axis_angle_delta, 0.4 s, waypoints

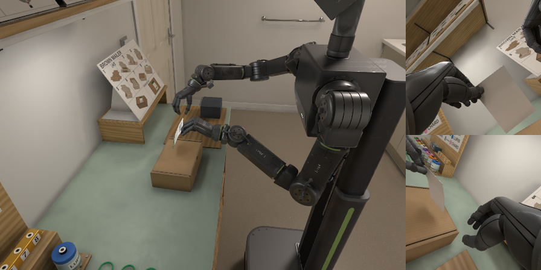R 571 -164 1036, 7 32 -95, 80 54 24, 20, tips 13 23 104, 18 56 105, 3 56 105, -10 56 102, -23 57 92. L 531 6 1054, 86 -5 -50, -50 3 -87, 0, tips 24 -43 103, 15 -37 102, 4 -37 105, -10 -38 102, -23 -40 92. Base. Camera 346 826 1599, 11 -82 -56, -99 -13 -1

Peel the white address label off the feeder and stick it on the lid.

right position: 1.6 0.2 -1.6; rotation: -0.45 0.18 0.87 19.0; gripper: 2.0; thumb: 0.0 0.1 -0.1; index: 0.0 0.0 0.0; middle: 0.0 0.0 0.0; ring: 0.0 -0.1 0.0; little: 0.0 0.0 0.0
left position: 0.0 0.1 -0.1; gripper: 0.1; thumb: -0.6 0.3 0.1; index: -0.4 -0.3 0.1; middle: 0.0 0.0 0.0; little: 0.0 0.0 0.0
base: 0.0 0.1 0.0
